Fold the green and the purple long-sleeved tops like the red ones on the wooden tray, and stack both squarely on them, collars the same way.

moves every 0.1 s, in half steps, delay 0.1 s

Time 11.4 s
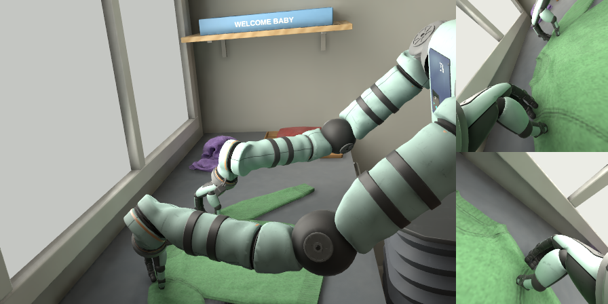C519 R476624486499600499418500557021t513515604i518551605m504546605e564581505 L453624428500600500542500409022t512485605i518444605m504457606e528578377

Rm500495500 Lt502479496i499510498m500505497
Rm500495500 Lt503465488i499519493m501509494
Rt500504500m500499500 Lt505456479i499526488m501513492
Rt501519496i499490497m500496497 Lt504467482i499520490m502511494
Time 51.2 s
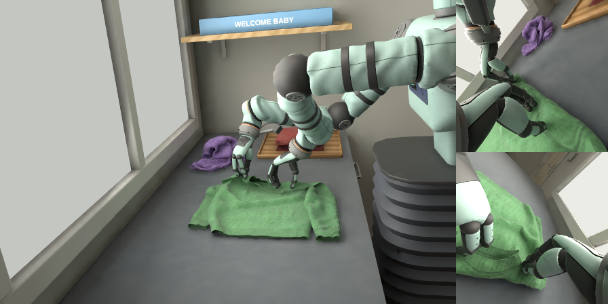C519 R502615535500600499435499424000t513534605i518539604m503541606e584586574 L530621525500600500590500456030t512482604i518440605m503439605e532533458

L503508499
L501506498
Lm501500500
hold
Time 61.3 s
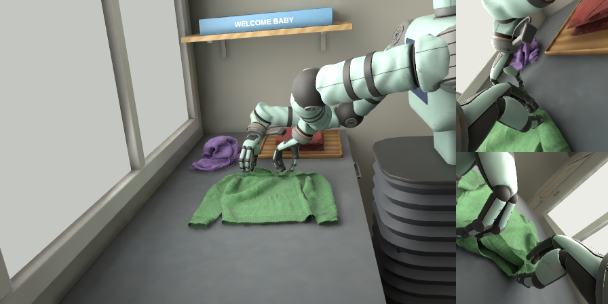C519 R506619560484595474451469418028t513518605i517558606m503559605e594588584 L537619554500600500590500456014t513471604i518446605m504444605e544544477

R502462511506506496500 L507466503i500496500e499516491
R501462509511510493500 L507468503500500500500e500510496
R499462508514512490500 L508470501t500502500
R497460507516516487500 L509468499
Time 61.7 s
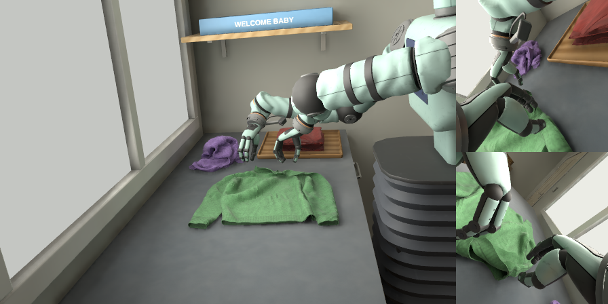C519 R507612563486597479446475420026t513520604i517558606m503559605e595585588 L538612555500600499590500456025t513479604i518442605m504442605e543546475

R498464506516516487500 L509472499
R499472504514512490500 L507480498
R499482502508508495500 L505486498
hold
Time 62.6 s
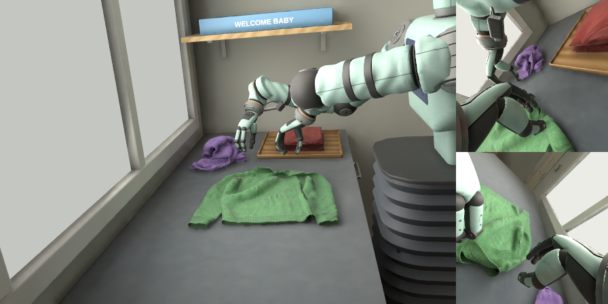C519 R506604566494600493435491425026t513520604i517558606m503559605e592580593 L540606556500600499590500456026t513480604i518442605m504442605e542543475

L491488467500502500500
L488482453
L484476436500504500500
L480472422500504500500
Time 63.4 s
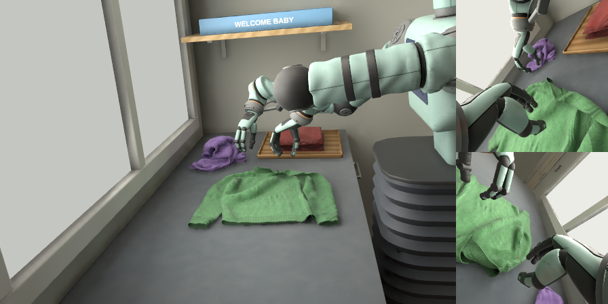C519 R506604566494600493435491425026t513520604i517558606m503559605e592580593 L533599531500600500588500452026t513480604i518442605m504442605e531537451

L482488412498504499500
L483492410500506500500
L485496411500506500500
L485496411498504499500
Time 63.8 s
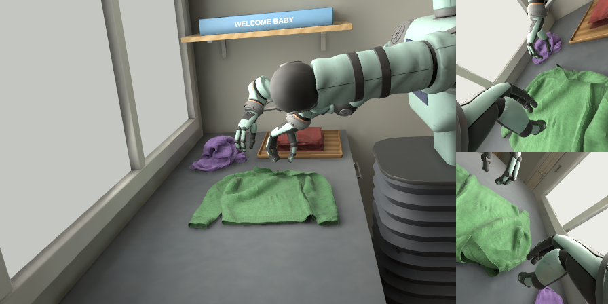C519 R506604566494600493435491425026t513520604i517558606m503559605e592580593 L529597512500600500586500448026t513480604i518442605m504442605e528533430

L485498411498506499500
L485498411500506500500e525482407
L485498411500506500500
L487498411498506499500
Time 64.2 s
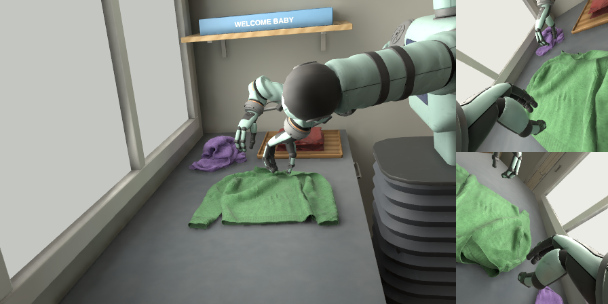C519 R506604566494600493435491425026t513520604i517558606m503559605e592580593 L525596492500600500583500445026t513480604i518442605m504442605e532531408

L487498411498506499500
L487498411500506500500
L489498410500506500500
L489498410498506499500
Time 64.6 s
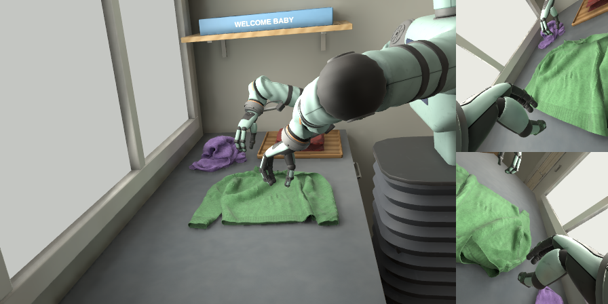C519 R506604566494600493435491425026t513520604i517558606m503559605e592580593 L522597473500600500580500440026t513480604i518442605m504442605e543526388

L488498412498506499500
L489498417500506500500
L493496429500506500500
L496498443500504500500
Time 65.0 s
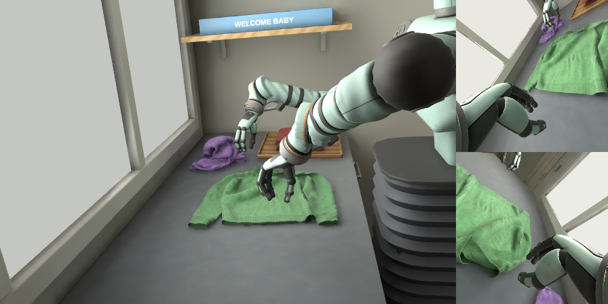C519 R506604566494600493435491425026t513520604i517558606m503559605e592580593 L519597453500600500577500437026t513480604i518442605m504442605e557520374

L497498463500502500500
L498498478
L500498489
hold
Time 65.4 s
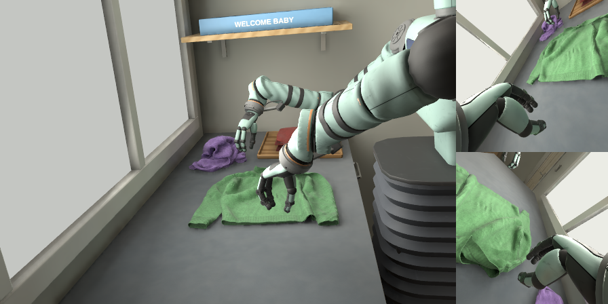C519 R506604566494600493435491425026t513520604i517558606m503559605e592580593 L518597444500600500576500435026t513480604i518442605m504442605e564517370

L502496501
hold
Rt500501500m500499500
R508498497501500498500t500504500i500496499
R516498491503498497500t500501500i500499499
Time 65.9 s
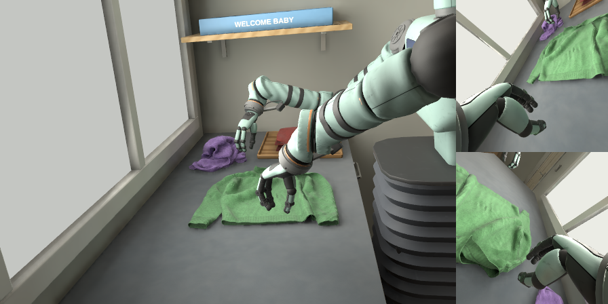C519 R506604566494600493435491425026t513520604i517558606m503559605e592580593 L518597443500600500576500435026t513480604i518442605m504442605e564517370

R525500484503494497500t500504499i500496499m500499500
R534504479503492497500t500499500i500502500e514510497
R541508477504490495500e516512497
R541510477506490496500t500498501
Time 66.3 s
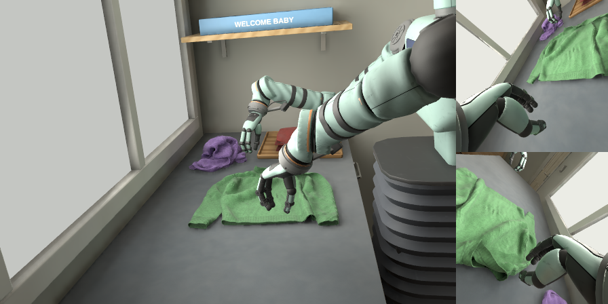C519 R511605562497600495437494422021t513523604i517555605m503558605e595581593 L518597443500600500576500435026t513480604i518442605m504442605e564517370

R538514478505490498500
R538514478503488497500
R538516478501488496500
R538518480501488498500
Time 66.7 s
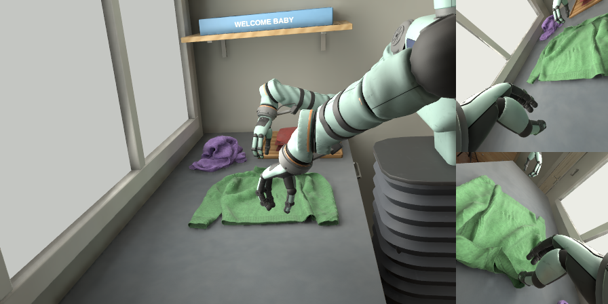C519 R519608558499600499444499417024t513521605i517558605m503558605e599584594 L518597443500600500576500435026t513480604i518442605m504442605e564517370

R537520482501486498500
R537520482501486498500
R537526482500484500500
R534530483500484500500e520518486
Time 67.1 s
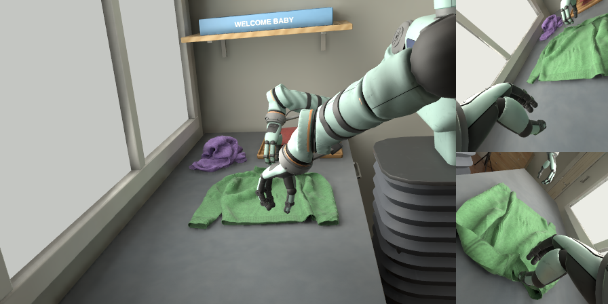C519 R527613553501600500452500412024t513521605i517558605m503558605e604586594 L518597443500600500576500435026t513480604i518442605m504442605e564517370

R523530490500488500500e515518484
R512530496500494500500
R507524498
R504516501
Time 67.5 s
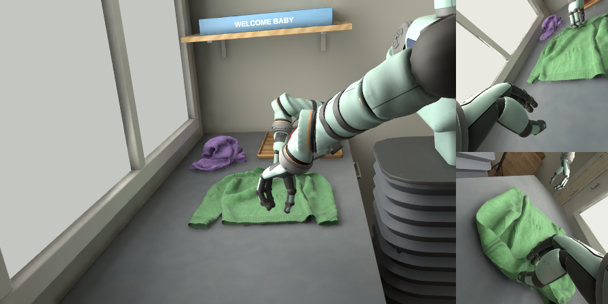C519 R532620551500600500461500408024t513521605i517558605m503558605e608590591 L518597443500600500576500435026t513480604i518442605m504442605e564517370

R502506501
hold
R502498501
hold
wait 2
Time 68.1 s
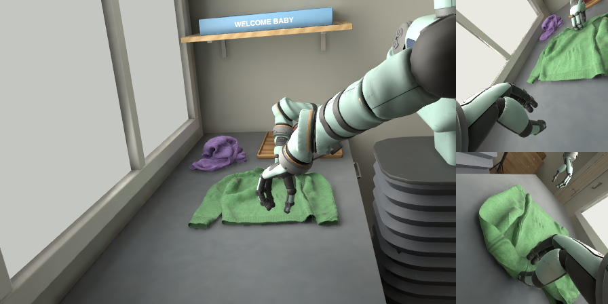C519 R533623551500600500461500408024t513521605i517558605m503558605e609590590 L518597443500600500576500435026t513480604i518442605m504442605e564517370

Rm500500501
R503498503
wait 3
Rt500506500i500496501m500494500
hold
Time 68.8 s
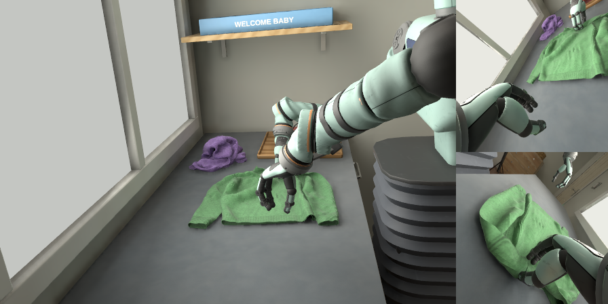C519 R533623551500600500461500408024t513521605i517558605m503558606e609590591 L518597443500600500576500435026t513480604i518442605m504442605e564517370

Ri500495500m500493499
Rt500505499i500493499m500493499
Rt500505500i500493500m500494500
Rt500505500i500494500m500495500
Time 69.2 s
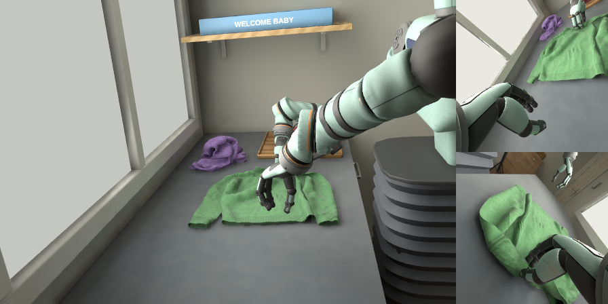C519 R533623551500600500461500408012t513527604i517552605m503550605e609590591 L518597443500600500576500435026t513480604i518442605m504442605e564517370

Rt500504500i500494500m500494500
Rt500506499i500493499m500494499
Rt500506499i500493499m500494499
Rt500506500i500493499m500494500
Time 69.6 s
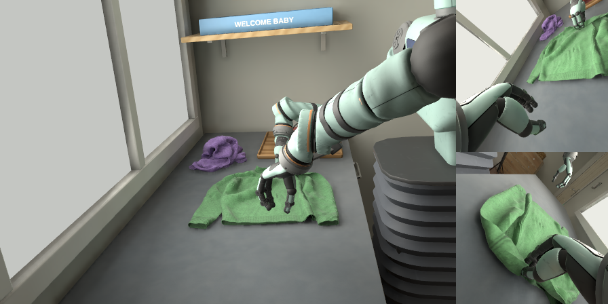C519 R533623551500600500461500408002t512530605i518546606m503544606e609590591 L518597443500600500576500435026t513480604i518442605m504442605e564517370

Rt500506500i500494499m500494500
Rt501504499i500497499m500498499
Rt501513496i499491497m501494497
Rt502521492i498486494m501492495
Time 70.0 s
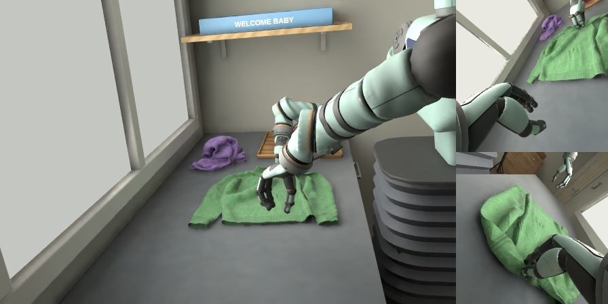C519 R533623551500600500461500408000t512531606i518543606m503542606e609590591 L518597443500600500576500435026t513480604i518442605m504442605e564517370

Rt503526489i498483492m501490495
hold
hold
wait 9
R502492501
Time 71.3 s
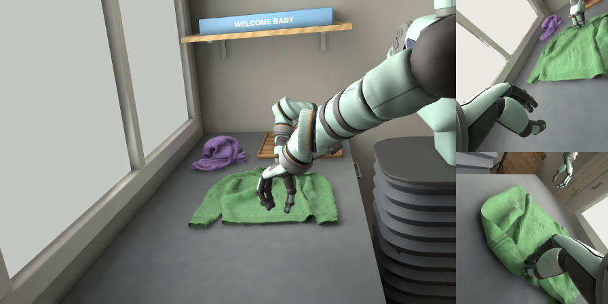C519 R533623551500600500461500408000t512532605i517542605m503540606e609590591 L518597443500600500576500435026t513480604i518442605m504442605e564517370

R503486503
R504480506
R504478506497498501500
R507478511493498502500
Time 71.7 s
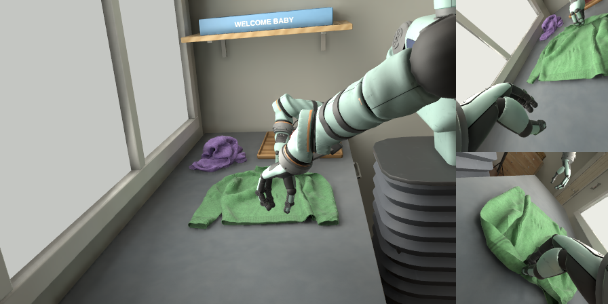C519 R533620552500600500461500408000t512532605i517542605m503540606e609589592 L518597443500600500576500435026t513480604i518442605m504442605e564517370

R509478516490500505500
R509482516489500507500
R506486513490500505500
R503492508493500502500
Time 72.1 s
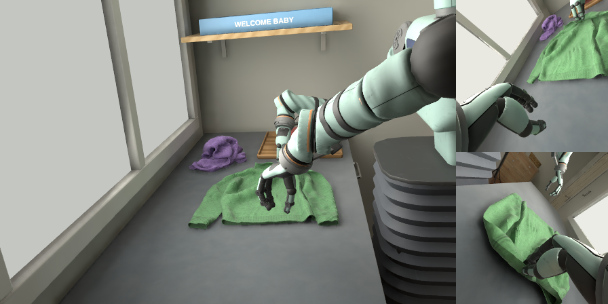C519 R534616555497600493461492408000t512532605i517542605m503540606e612588594 L518597443500600500576500435026t513480604i518442605m504442605e564517370

L502498501
hold
hold
R505496504495500502500
R507496509490500505500
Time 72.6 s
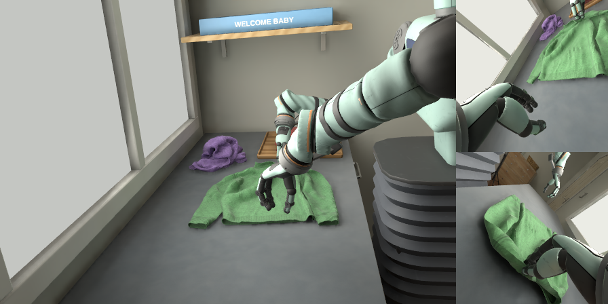C519 R534616555497599491461490408000t512532605i517542605m503540606e612588595 L518597443500600500576500435026t513480604i518442605m504442605e564517370

R508496514485502507500
R511496517479502509500e524514488
R512498519477500510500
R512500519477500510500
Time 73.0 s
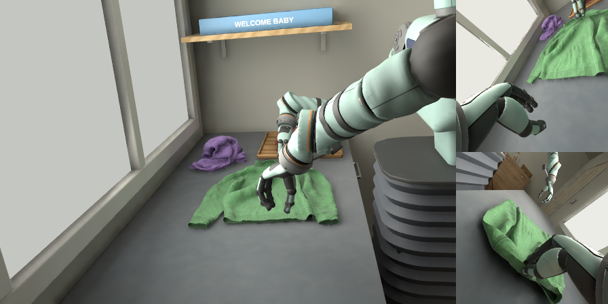C519 R536615558492597479461477411000t512532605i517542605m503540606e617590594 L518597443500600500576500435026t513480604i518442605m504442605e564517370

R512500519477500510500
R512502519477500510500
R514508520477500510500
R514512520477500510500
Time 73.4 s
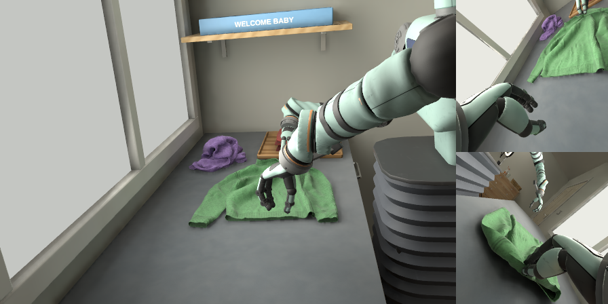C519 R538616561484591462464458416000t512532605i517542605m503540606e622593592 L518597443500600500576500435026t513480604i518442605m504442605e564517370

R511510517482500508500
R507508511490500505500
R504504506495500502500
hold
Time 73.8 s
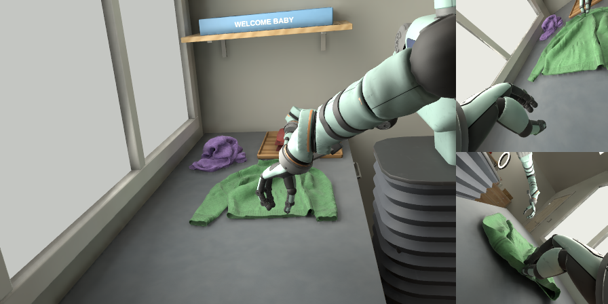C519 R539618565479584449467445423000t512532605i517542605m503540606e624594590 L518597443500600500576500435026t513480604i518442605m504442605e564517370

hold
R502500501t503524490
R504506501t503517493i500491496m500498497
R504508501t501502497i500504499m500508499
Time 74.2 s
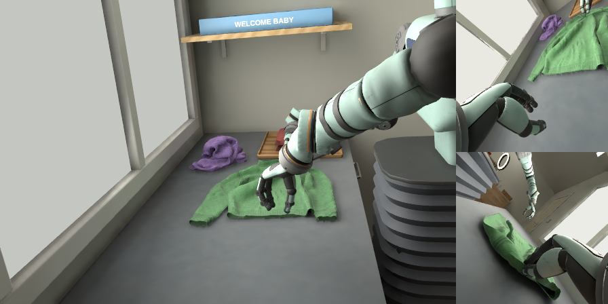C519 R539619565478583449467445424000t512532605i517542605m503540606e624594589 L518597443500600500576500435026t513480604i518442605m504442605e564517370

R501506503t501492499i500513500m500516501
R501502503t501490500i499515500m501514500
Rt501489501i499512500
R503498499t500495500i500505500
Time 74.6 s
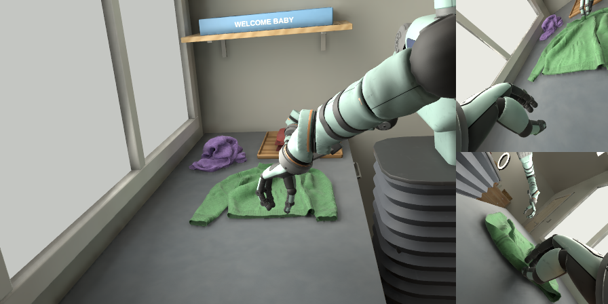C519 R540621565479583449467445424007t512530604i518549605m503550606e624594589 L518597443500600500576500435026t513480604i518442605m504442605e564517370

Ri501500500m500501500
Ri500499500
Ri500499500
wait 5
R503492503
R503486508503500499500
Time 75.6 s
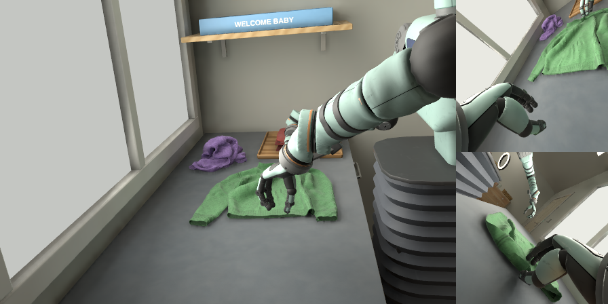C519 R540621565479583449467445423021t513523604i518556605m504556605e624594589 L518597443500600500576500435026t513480604i518442605m504442605e564517370

R507480511508500497500
R506476513510500495500
R505476508510500495500
R505476504512500496500
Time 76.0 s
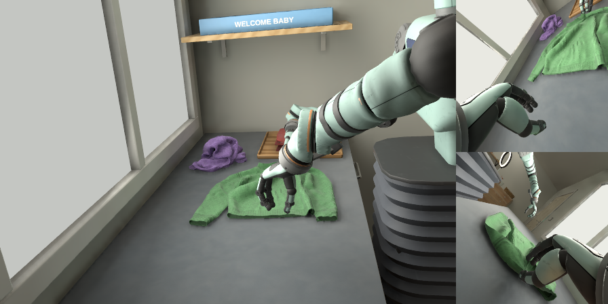C519 R540617568480586453466449421021t513523604i518556605m504556605e625592592 L518597444500600500576500435026t513480604i518442605m504442605e564517370

R504474501515502493500
R502474501516504491500
R502476501518504492500
R503476499520504493500e494488515
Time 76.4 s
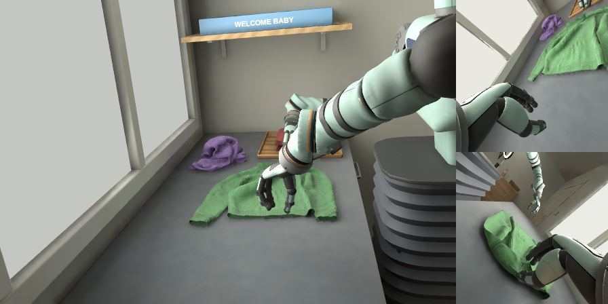C519 R541613569485592464462460416021t513523604i518556605m504556605e625589597 L518597443500600500576500435026t513480604i518442605m504442605e564517370

R503480499518504492500
R501486498511504493500
R501492498505502498500
hold
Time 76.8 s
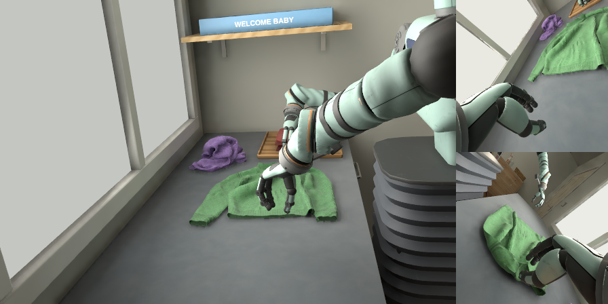C519 R541609569489596476458474413021t513523604i518556605m504556605e624586600 L518597443500600500576500435026t513480604i518442605m504442605e564517370

hold
R503498499500500500500
R502498494 B500498500
R502496490 B501495500
R501496485 B501492500
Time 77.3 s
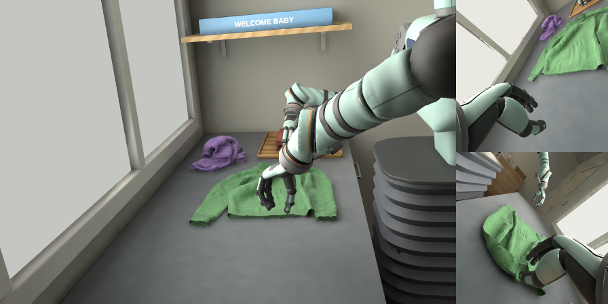C519 R541609568489597477458475413021t513523604i518556605m504556605e624586600 L518597444500600500576500435026t513480604i518442605m504442605e564517370

R500498483 B501490500
R501500481 B502488501
R503498475 B502487501
R502496473 B502486501
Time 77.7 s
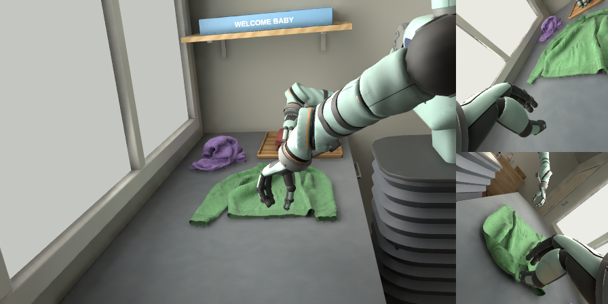C519 R541609568489597477458475413021t513523604i518556605m504556605e624587603 L518597448500600500576500435026t513480604i518442605m504442605e564517374

R500498472 B502485500
R500498472 B502485500
R501498475 B502486501
R501496475 B502487501
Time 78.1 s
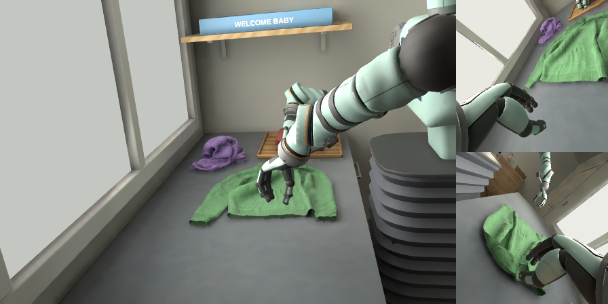C519 R541609569489597477458475413021t513523604i518556605m504556605e623589608 L519597454500600500576500435026t513480604i518442605m504442605e565517381

R500496477 B502489500
R501496481 B501491500
R501496485 B501493500
R504496491e497508490 B501496500
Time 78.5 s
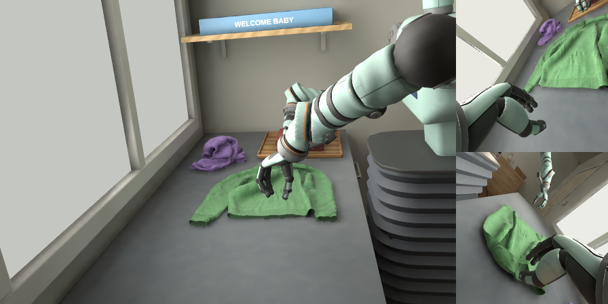C519 R541609569489597477458474413021t513523604i518556605m504556605e623590612 L519597459500600500576500435026t513480604i518442605m504442605e565517386

R502498494e499506491 Le494494504
hold
hold
hold
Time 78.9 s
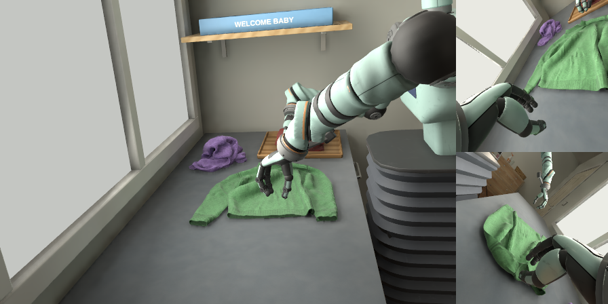C519 R541609569489597477458474413021t513523604i518556605m504556605e622591612 L519597460500600500576500435026t513480604i518442605m504442605e565516387

R502496501500502500500
hold
hold
R502498501
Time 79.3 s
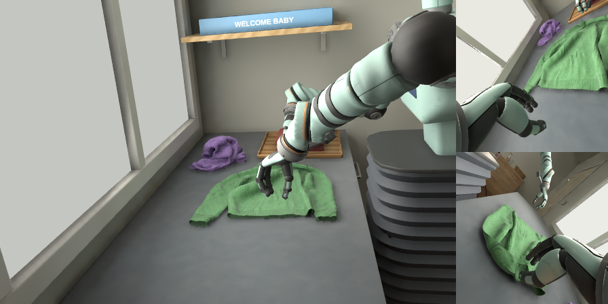C519 R541609569489597477457474413021t513523604i518556605m504556605e623591611 L519597460500600500576500435026t513480604i518442605m504442605e565516387

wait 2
R503498497t500497500i500503500m500503500 L498498506t500502500i500497500m500497500
R505498493503500499500t500494500i500506500m500506500 L493498512t500503500
R505496487m500505500 L485496522500502500500m500497500
R508496479503500499500 L476498534500504500500
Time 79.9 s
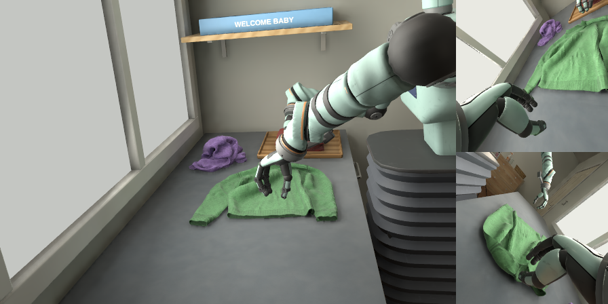C519 R541609568489597478457475413026t513520604i518558605m504559605e623591611 L518597462500600500576500435029t513482604i518440605m504440605e563516388

R510498474505498498500 L470500546500506500500
R512498468508498497500 L464502555499506502500
R514498464508498497500 L462504560499506502500
R514496464508498497500 L462504560500506500500
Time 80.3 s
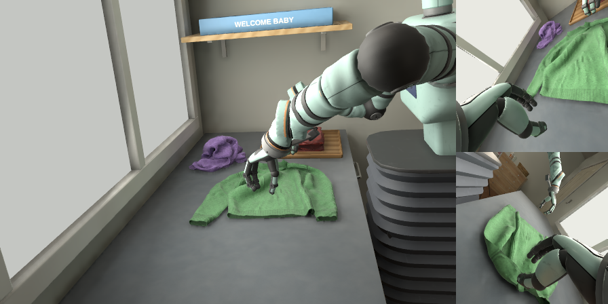C519 R543609562491598482457480412032t513517604i518562605m504561605e622591611 L511598471500600500574500432032t513483604i518439605m504438605e554519395

R514496464505496498500 L464506561502506501500
R514496464505496498500e486506486 L464506561501506503500
R514496463505496498500 L465508559499506502500
R514498464505496498500 L466510560500506500500
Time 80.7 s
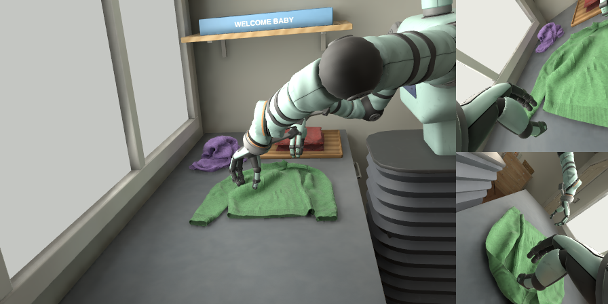C519 R546609555494599487459486410032t513517604i518562605m504561605e619592609 L502600485500600500570500429032t513483604i518439605m504438605e543523406

R514498464505496498500 L468512561502506501500
R515498465505496498500 L469512559501506503500e470512563
R516496463505496498500 L469512559499506502500e471512564
R516498463505496498500 L471514560499506502500e475518565
